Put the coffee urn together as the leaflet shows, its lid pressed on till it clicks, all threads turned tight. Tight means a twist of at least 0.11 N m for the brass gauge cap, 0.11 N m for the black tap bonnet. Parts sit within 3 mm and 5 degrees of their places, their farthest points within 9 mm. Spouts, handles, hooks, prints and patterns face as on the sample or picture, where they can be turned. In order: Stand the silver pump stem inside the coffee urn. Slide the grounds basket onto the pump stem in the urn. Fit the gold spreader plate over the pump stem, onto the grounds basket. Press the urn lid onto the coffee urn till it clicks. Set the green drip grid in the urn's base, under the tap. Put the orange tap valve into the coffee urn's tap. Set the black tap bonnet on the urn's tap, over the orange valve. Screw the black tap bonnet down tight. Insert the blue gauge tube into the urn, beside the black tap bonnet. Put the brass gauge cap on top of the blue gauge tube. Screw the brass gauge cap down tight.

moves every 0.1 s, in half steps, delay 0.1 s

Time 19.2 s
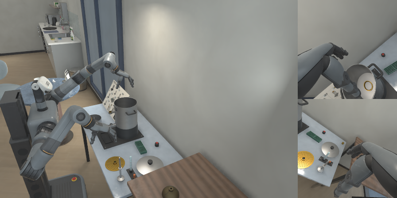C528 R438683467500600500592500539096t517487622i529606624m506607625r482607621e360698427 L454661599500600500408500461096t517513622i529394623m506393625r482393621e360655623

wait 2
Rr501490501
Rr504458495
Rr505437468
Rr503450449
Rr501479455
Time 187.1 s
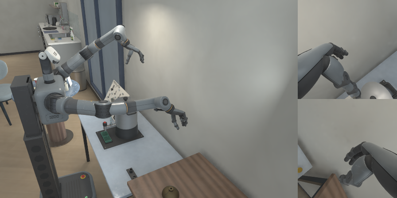C528 R553696523533587463575500566042t517518624i526576625m506576625r487540566e437649491 L473617607500600500408500461096t517513622i529394623m506393625r482393621e379608632

R500542500e500544500 L500542500e502544499
R500542500e500544500 L500542500e500542500
R500540500e500542500 L498540501e500542500
R498544501e500542500 L498542501e501544502
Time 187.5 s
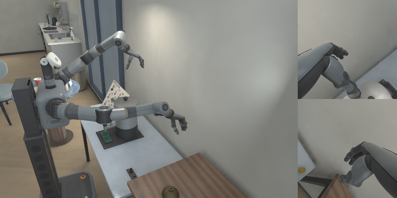C528 R553705523533587463575500566042t517518624i526576625m506576625r487540566e437658491 L473626607500600500408500461096t517513622i529394623m506393625r482393621e379618632

R500542500e500542500 L500542500e500542500
R500540500e500542500 L500542500e500540500
R500540500e500540500 L499540498e500540500
R498540501e500540500 L498540501e500540500
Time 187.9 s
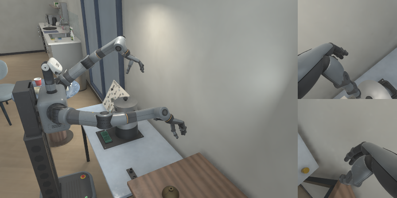C528 R553714523533587463575500566042t517518624i526576625m506576625r487540566e437667491 L473635607500600500408500461096t517513622i529394623m506393625r482393621e379627632

R500538500e500540500 L498538501e499540498
R500538500e500540500 L498538501e501540497
R500542500e500542500 L500542500e500542500
R500542500e499542498 L500544500e500542500
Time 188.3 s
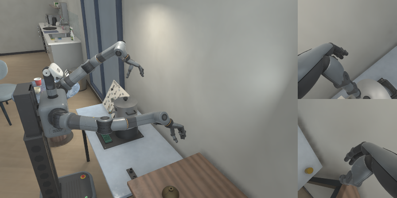C528 R553723523533587463575500566042t517518624i526576625m506576625r487540566e437676491 L473644607500600500408500461096t517513622i529394623m506393625r482393621e379635632

R500544500e499544498 L500544500e500544500
R500542500e499544498 L500540500e501544497
R498542501e499544498 L500542500e502544499
R498540501e500540500 L500540500e500542500
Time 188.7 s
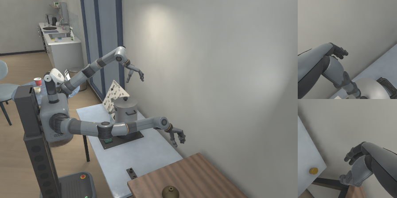C528 R553732523533587463575500566042t517518624i526576625m506576625r487540566e437685491 L473653607500600500408500461096t517513622i529394623m506393625r482393621e379645632

R500540500e500540500 L498542501e500540500
R500540500e500542500 L497542499e499542498
R500544500e500546500 L499544498e500544500
R500542500e500544500 L500542500e500542500
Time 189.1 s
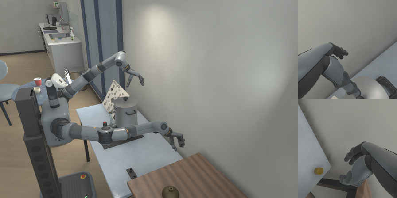C528 R553741523533587463575500566042t517518624i526576625m506576625r487540566e437694491 L473662607500600500408500461096t517513622i529394623m506393625r482393621e379654632

R500544500e500542500 L500544500e500542500
R500542500e499542498 L498542501e500544500
R500542500e499544498 L498542501e500544500
R500542500e499544498 L500542500e502544499
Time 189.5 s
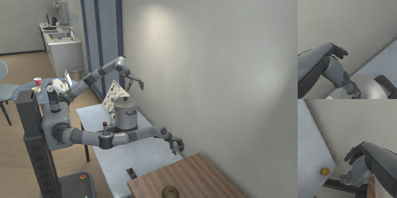C528 R553750523533587463575500566042t517518624i526576625m506576625r487540566e437704491 L472671607500600500408500461096t517513622i529394623m506393625r482393621e379663632

R498544501e499542498 L500542500e500542500
R500540500e499540498 L500542500e499540498
R500538500e500540500 L500538500e500540496
R500532500e500540500 L500534500e501540493
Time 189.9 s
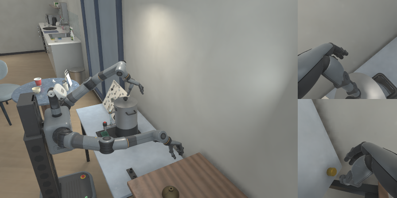C528 R553759523533587463575500566042t517518624i526576625m506576625r487540566e437713491 L473681607500600500408500461096t517513622i529394623m506393625r482393621e379672632

R498528501e500534500 L500528500e501536493
R500520500e500524500 L498522501e500526496
R500514500e500516500 L498514501e500516500
hold
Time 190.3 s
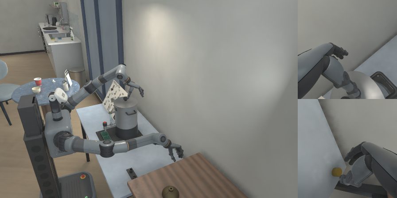C528 R553765523533587463575500566042t517518624i526576625m506576625r487540566e437720491 L473686607500600500408500461096t517513622i529394623m506393625r482393621e379680631

hold
R500502500 L499502498
hold
hold
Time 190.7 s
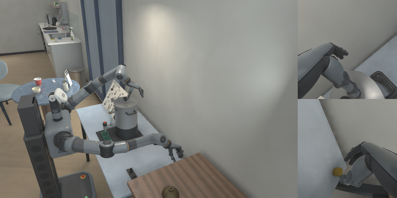C528 R553766523533587463575500566042t517518624i526576625m506576625r487540566e437721491 L473686607500600500408500461096t517513622i529394623m506393625r482393621e379680631

hold
R505514496
R509528490t500503500i500497500m500497500
R511536486t500506500i499494500m500495500
R513534485m500495500
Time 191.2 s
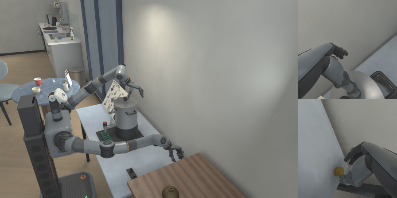C528 R554768522533587463575500566040t517518624i526575625m506575625r487540566e437722492 L472686607500600500408500461096t517513622i529394623m506393625r482393621e379680631

R512530488t500504500i499494500m500495500
R509524490t500504500i499494500m500495500
R504516494t500504500i499494500m500495500
Rt500504500i499494500m500494500
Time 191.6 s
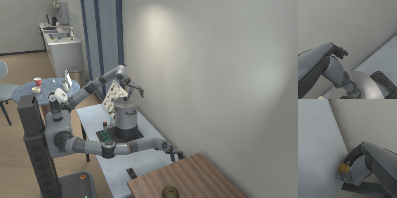C528 R557775519533587463575500566027t517524624i525567625m506568625r487540566e438726496 L473687607500600500408500461096t517513622i529394623m506393625r482393621e379680631

Rt500499500i500499500m500494500
Rt500502499i500497499m500499499
Rt501509498i500495498m500498498r500500499
Rt501516497i499492498m500496498r500500497
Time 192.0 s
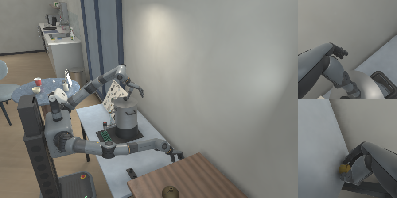C528 R557775519533587463575500566024t517524624i525565625m506564625r487540566e438727496 L472687607500600500408500461096t517513622i529394623m506393625r482393621e379680631

R500498500t502518496i499491498m500493498
R500482500r500500497
R500460500500498500500i499489497m500492497r500500497
R496430502499492498500r500500497
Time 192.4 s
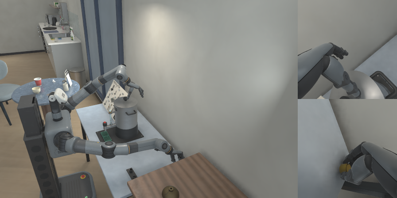C528 R557774519533587463575500566021t516527624i525565625m506564625r487540563e438726496 L473687607500600500408500461096t517513622i529394623m506393625r482393621e379680631

R488408503500484500500i499490497r500500497
R477396508500480500500
R467396515500478500500m500493497r500501497e486448463
R456400519500476500500
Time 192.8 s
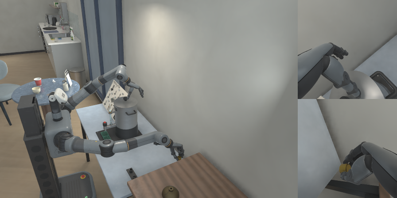C528 R555757520537586466568500573021t517527624i525564625m506564625r487540560e437719491 L473687607500600500408500461096t517513622i529394623m506393625r482393621e379680631

R447404523500472500500
R437410526501472502500r500501499
R432416530501470502500
R425424533501470502500
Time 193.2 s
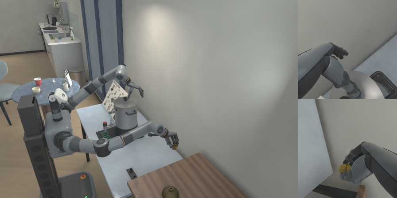C528 R544736525543586473553500585021t517526624i525564625m506564624r487541557e432710481 L473687607500600500408500461096t517513622i529394623m506393625r482393621e379681631

R421430535501468502500
R418436536501468502500e472474466
R415440540500466500500e474474470
R411444541500466500500
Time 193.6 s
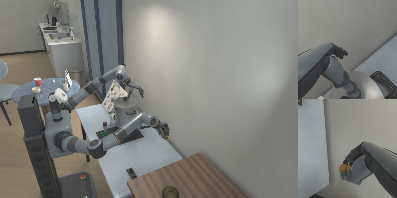C528 R528721532548586484532500595021t517526624i525564625m506564624r487542557e426704473 L473687607500600500408500461096t517513622i529394623m506393625r482393621e379681631

R409448542501464502500
R409454542501464502500
R409456542499464503500
R406458544499464503500
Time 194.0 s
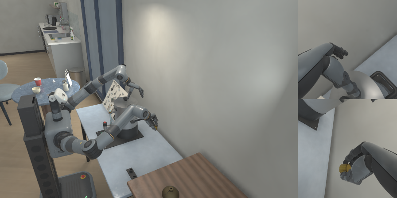C528 R509710542551586497506500600021t517526624i525564625m506564624r487542557e422701468 L473687607500600500408500461096t517513622i529394623m506393625r482393621e379680631

R404460545501464502500
R404464545501464502500
R406468544501464502500e493486499
R405470547501464502500e495484502
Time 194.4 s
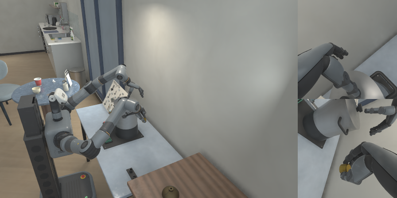C528 R489701551550586510480501598021t517526624i525564625m506564624r487542557e419699466 L473687607500600500408500461096t517513622i529394623m506393625r482393621e379680631

R404470549501464502500
R404474549499466503500
R405478548499466503500
R404480551501466502500
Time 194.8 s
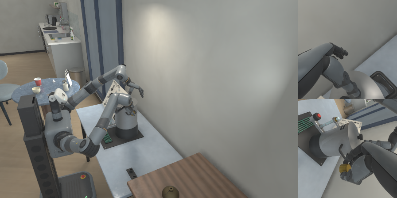C528 R468695562546586522456501590021t517526624i525564625m506564624r487542557e419696467 L473687607500600500408500461096t517513622i529394623m506393625r482393621e379680631

R403482552501468502500
R404484551501470502500e508486523
R404488551501470502500e509484526
R405494553501472502500e514488531
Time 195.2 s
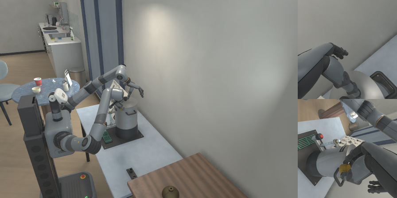C528 R448692573539586532436501577021t517526624i525564625m506564624r487542557e421694471 L473687607500600500408500461096t517513622i529394623m506393625r482393621e379681631

R407502556500472500500e518490536
R413514560500474500500e518492540
R422528561501476502500e520498539
R449548553501480502500e520508535
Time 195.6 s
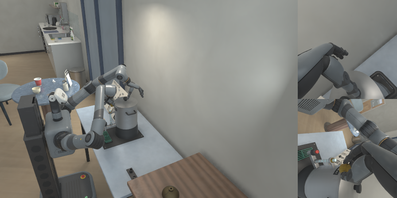C528 R428692586532586539422501562021t517526624i525564625m506564624r487542557e424692478 L473687607500600500408500461096t517513622i529394623m506393625r482393621e379680631

R480560544501484502500e519516524 L500500500
R501556528500490500500
R510540513
R509520505502498499500
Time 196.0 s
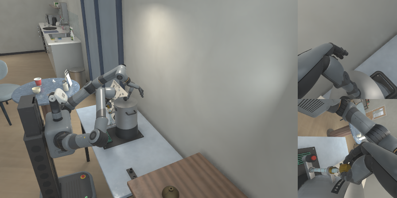C528 R421703595526587542415500552021t517526624i525564625m506564624r487542557e428694484 L473687607500600500408500461096t517513622i529394623m506393625r482393621e379681631

hold
hold
hold
R500500500495500502500
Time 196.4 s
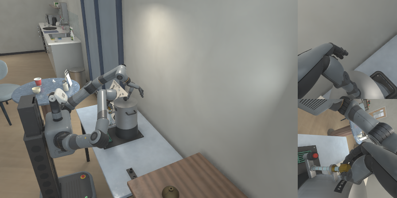C528 R422706596526586543414500551021t517526624i525564625m506564624r487542557e429696484 L473687607500600500408500461096t517513622i529394623m506393625r482393621e379681631

R501502502489500505500
R501502502489500505500
R501502502491500504500
R502506499
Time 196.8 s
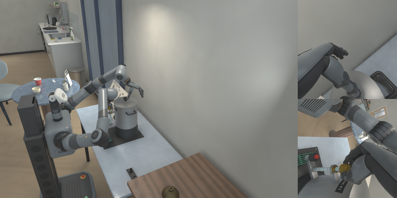C528 R422706596524589538414501551021t517526624i525564625m506564624r487542557e429695487 L473687607500600500408500461096t517513622i529394623m506393625r482393621e379681631

R500510500
R500512500
R500512500
R500512500
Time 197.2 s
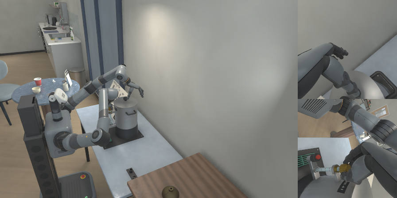C528 R422708596523590536414501551021t517526624i525564625m506564624r487542557e430695487 L473687607500600500408500461096t517513622i529394623m506393625r482393621e379681631

R500512500
hold
hold
hold
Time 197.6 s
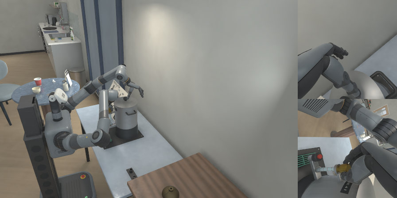C528 R423710596523590536414501551021t517526624i525564625m506564624r487542557e430696487 L473687607500600500408500461096t517513622i529394623m506393625r482393621e379681631

R498500501499500503500
R498500501500500504500
R498504501
R500506500
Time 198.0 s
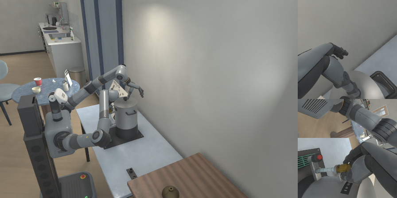C528 R422710596521591536414500551021t517526624i525564625m506564624r487542557e430696487 L473687607500600500408500461096t517513622i529394623m506393625r482393621e379681631

R500508500
R500508500
hold
Rm500494498r500501499
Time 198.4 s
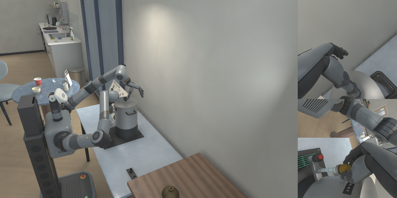C528 R422712596521591536414500551021t517526624i525564625m506564624r487542557e430697487 L473687607500600500408500461096t517513622i529394623m506393625r482393621e379681631

R500502500
hold
R500502500500502500500t502519494i499488496m500493497
R498502501500514500500t503524492i499486495m500491496
R496502502500530500500m500490496e484480479
R497500503500546500500t504526491i499486495
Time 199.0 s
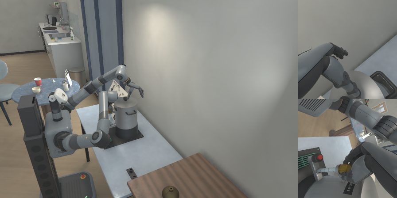C528 R422712596524591535418500557021t516527623i525564625m506563624r486543556e430697486 L473687607500600500408500461096t517513622i529394623m506393625r482393621e379681631

R497502503500556500500t504527491m500490496
R497502503500558500500i499485495
R497502503500558500500t504526491
R497502503500562500500e477464497
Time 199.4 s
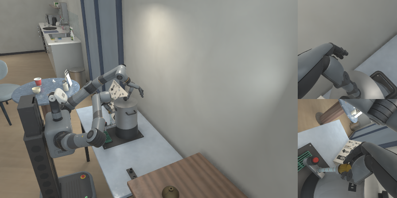C528 R422712597535591523447500585020t516527623i525564625m506564624r486543556e425691481 L472687607500600500408500461096t517513622i529394623m506393625r482393621e379680631

R497502503500562500500t503519495i499489497m500492498
R497502503500552500500t501506499i500496499m500497499
R499502503500538500500t500499500i500501500m500500499
R500502500499508498500t500499500m500501500
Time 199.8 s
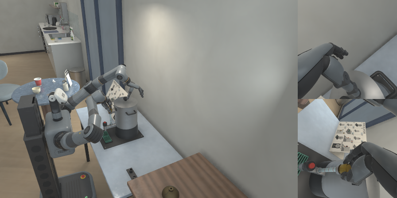C528 R422712597541591507484499599022t515526624i525564625m506564625r486543556e421684482 L473687607500600500408500461096t517513622i529394623m506393625r482393621e379680631

R501502497500478496500t500499500i500502500m500502500
R502502495501454493500t501499500i500502500m500502500
R502502495503442492500t501495500i501507500m500506500r500499502e504524479
R500500496504440494500t501492500i501510500m500510500r500499505
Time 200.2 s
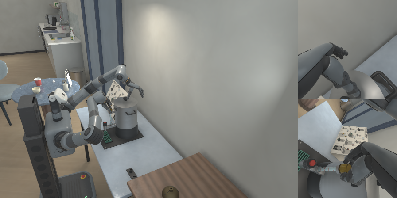C528 R422712597542589516466500594027t516524624i525567625m506567624r486543556e422686481 L473687607500600500408500461096t517513622i529394623m506393625r482393621e379680631

R501498497504442494500t501495500i501507500m500508500r500499505
R503500497504440494500m500504500r500499505
R505500496505438496500r500499505
R505500496507436495500r500499505
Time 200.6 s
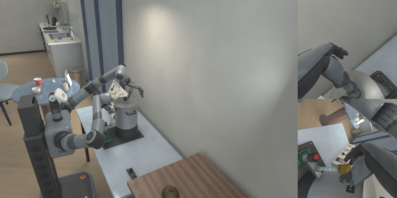C528 R422712596535587536429500570041t517518624i526575625m506576625r487541562e425692479 L473687607500600500408500461096t517513622i529394623m506393625r482393621e379681631

R505500498507432495500e528534529
R505500498507430495500
R506502499507432497500t500503500i500496500m500497500
R506502499506444499500t500504500m500498500
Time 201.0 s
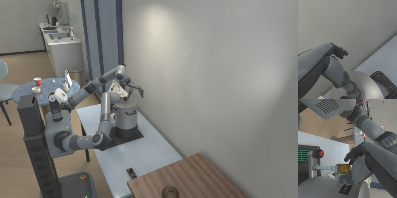C528 R422712596515583553404500527041t517518624i526575625m506576625r487540566e431700484 L473687607500600500408500461096t517513622i529394623m506393625r482393621e379680631

R504502500504460500500t501512498i499493499m500495499r500500498e515516533
R502500499504478498500t500502500i500498500m500499500r500499500
Ri500501500m500499500r500500501
Rt499496501
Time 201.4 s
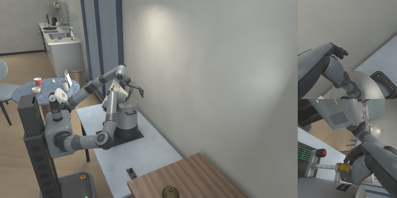C528 R423712596501581558400500502031t517524623i526570625m506572624r487540566e434705492 L473687607500600500408500461096t517513622i529394623m506393625r482393621e379680631

hold
R500500500498502501500t500503500i500496500m500498500
R498500501498516501500t500507500i499494500m500496501
R496500500499532498500i499494500m500496501
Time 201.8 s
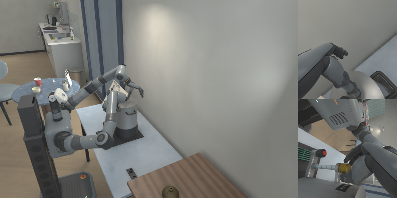C528 R423712596502582557400500504031t517523624i526569625m506571624r487540567e434704492 L473687607500600500408500461096t517513622i529394623m506393625r482393621e379680631

R494500501499550498500t500501500m500495500
R492500501500566500500t501506499i500496499m500498499r500500499e465466441
R492500501500572500500t502516496i499493498m500495498r500500497e459458442
R494500501502572499500t503520494i499491497m500494497e459458452
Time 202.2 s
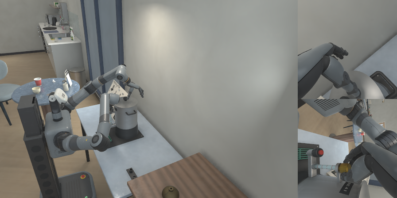C528 R423713596525582551410501543024t516525624i525566625m506566624r487541566e430700483 L473687607500600500408500461096t517513622i529394623m506393625r482393621e379681631

R495500502502568499500t503517495i499492497m500496498r500500497
R493500503500562500500t503515496i499490498m500495499r500500497
R493500505500560500500t503514497r500500497
R495500504500560500500t503515496r500500497
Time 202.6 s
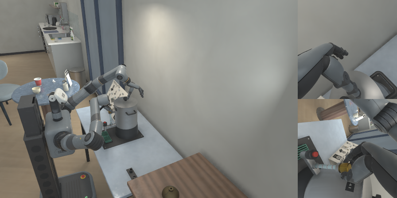C528 R423713596546582534440500580022t516527624i525566625m506565624r487541562e423692476 L473687607500600500408500461096t517513622i529394623m506393625r482393621e379680631

R495500504500564500500t503514497i499491498m500496499r500500497
R496502506499568498500t502511498i499493498m500498499e493458538
R498502505499570498500t502508498i499494498m500499499r500501498
R498502505499570498500t502506499i500496499
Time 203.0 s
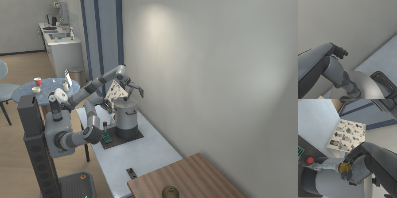C528 R422712597556582510483500599023t516527624i525566625m506565624r487541559e421685480 L473687607500600500408500461096t517513622i529394623m506393625r482393621e379681631

R501502506499560498500t501502500i500498500m500499500r500500501
R500500504499542498500t500499500i500500501m500499500
R500500500500510500500i500501500m500501500
R500502496500478500500t500499500i500502500m500502500
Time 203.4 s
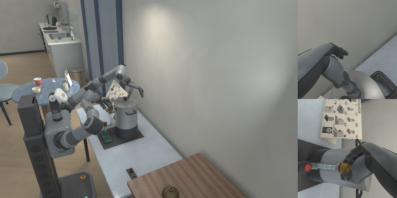C528 R422712597556582489519500598025t515525624i525567626m506566624r487541559e420677492 L472687607500600500408500461096t517513622i529394623m506393625r482393621e379681631

R501500493500450500500t501498500i500503500m500503500e502528445
R501498493500434500500t501495500i501506500m500506500r500500501
R501498493500430500500t501497499i500504499r500499504
R502500495502432499500m500503500r500499505
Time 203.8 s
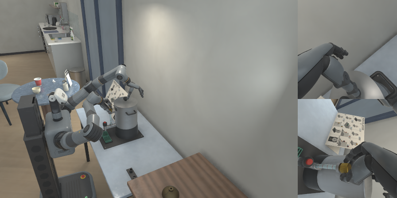C528 R422712597557582510481500598033t516522624i526572626m506571624r487541560e421683483 L473687607500600500408500461096t517513622i529394623m506393625r482393621e379680631

R503500497503436501500i500500499r500500505
R503500497501438502500
R505498496500440500500r500500502e511526495
R505498496500438500500
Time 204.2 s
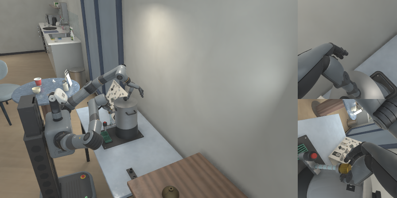C528 R422713596545582536439500579035t517521623i526572624m506572624r487540566e422691475 L473687607500600500408500461096t517513622i529394623m506393625r482393621e379680631

R505500496500434500500
R505500498500430500500t500502500i500498500m500497500
R505500498499428498500t500504500i500496500m500495500e538534551
R506502499497428499500m500495500
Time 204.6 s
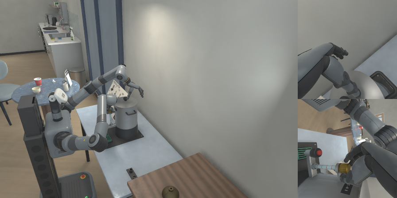C528 R423712596523581553409500541032t517522623i526571624m506571624r487540566e427698479 L473687607500600500408500461096t517513622i529394623m506393625r482393621e379681631

R504502500498440501500t500503500i500496500m500495500
R503502501498460501500t500503500i500496500
R500500500499492498500t500502500i500499500m500499500
R496500500499524498500t501515496i500494498m500494497r500500498e487482475
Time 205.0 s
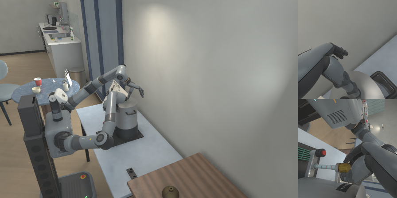C528 R423712596503582558400500505025t517525623i525567625m506566625r487540566e434704490 L473687607500600500408500461096t517513622i529394623m506393625r482393621e379681631

R494502501497550499500t503527491i499488496m500488494r500500497
R492500501498566501500t504529490i499487496m500488495r500500497
R492500501500572500500i499487496m500488495r500500497
R492500501500572500500t504526491m500488496r500500497
